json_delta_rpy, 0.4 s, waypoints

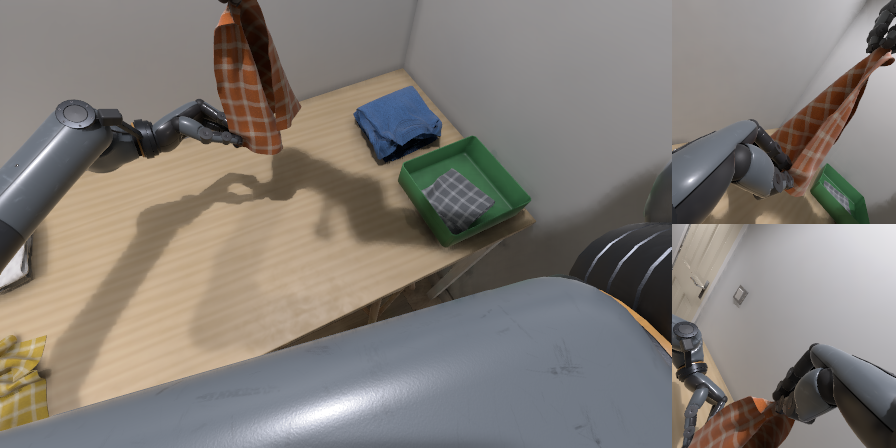R 581 1 454, 26 20 -95, 73 59 33, 0, tips 13 38 124, 23 47 124, 6 51 126, -13 47 120. L 561 55 230, -38 -86 -34, -91 41 0, 0, tips 14 -39 124, 24 -51 125, 6 -52 126, -13 -48 121. Base. Camera 112 -17 666, 44 -12 -89, -26 -96 0

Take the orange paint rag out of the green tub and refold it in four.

{"right": {"position": {"x": -37.3, "y": -70.9, "z": -40.9}, "rotation": {"roll": -7.0, "pitch": 8.6, "yaw": 2.3}, "thumb": {"thumb_x": 7.7, "thumb_y": 29.1, "thumb_z": -13.2}, "index": {"index_x": -0.8, "index_y": -14.2, "index_z": -6.1}, "middle": {"middle_x": 0.0, "middle_y": -11.7, "middle_z": -5.9}, "ring": {"ring_x": -0.5, "ring_y": 0.0, "ring_z": 0.1}}, "left": {"position": {"x": -39.4, "y": 9.2, "z": 48.9}, "rotation": {"roll": 24.0, "pitch": -6.8, "yaw": 5.0}, "thumb": {"thumb_x": 6.1, "thumb_y": -29.9, "thumb_z": -13.5}, "index": {"index_x": -1.9, "index_y": 19.1, "index_z": -8.8}, "middle": {"middle_x": 0.0, "middle_y": 10.7, "middle_z": -5.7}, "ring": {"ring_x": 0.0, "ring_y": -0.6, "ring_z": -0.1}}}
